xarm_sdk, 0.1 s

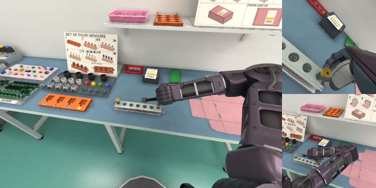R 464 -186 69, 0 -4 -100, 93 -35 2, 17, tips 13 22 104, 20 51 105, 5 53 105, -9 35 47, -18 35 43. Base. Head -12 46. Camera 129 -18 523, 68 -14 -72, -21 -98 0
arm.set_servo_cartesian([464.1, -185.9, 69.4, 179.1, 1.9, 69.2])
arm.set_gripper_position(183)
arm.move_thumb(12.6, 22.2, 104.2)
arm.move_index(20.4, 51.2, 105.1)
arm.move_middle(4.9, 53.0, 105.4)
arm.move_ring(-8.8, 35.4, 46.8)
arm.move_little(-18.2, 35.0, 42.7)
base.move(0.0, 0.0, 0.0)
head.move(-11.9, 46.0)

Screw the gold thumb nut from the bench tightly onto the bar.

arm.set_servo_cartesian([468.9, -189.6, 69.0, 179.8, 0.9, 69.2])
arm.set_gripper_position(27)
arm.move_thumb(13.6, 31.2, 102.2)
arm.move_index(19.4, 48.2, 104.1)
arm.move_middle(4.9, 48.0, 103.4)
arm.move_ring(-8.9, 35.6, 46.6)
arm.move_little(-17.8, 35.0, 42.6)
base.move(0.1, 0.0, 0.0)
